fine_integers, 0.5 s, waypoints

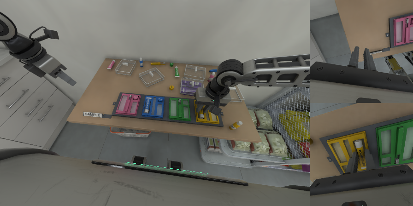R 368 -175 22, 0 0 -100, -1 100 0, 20. L 368 379 137, 16 -7 -99, -43 -90 0, 14. Base. Head 7 56. Camera 110 8 431, 55 7 -83, 12 -99 0
36794,-17523,2168,108,-31391,10,1972,36767,37893,13662,30212,-6753,2610,1432,0,0,0,1188,9851

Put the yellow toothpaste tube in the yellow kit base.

36797,-17530,2056,109,-31400,4,3472,36765,37890,13663,30212,-6755,2610,1432,-22,2,-2,1184,9843
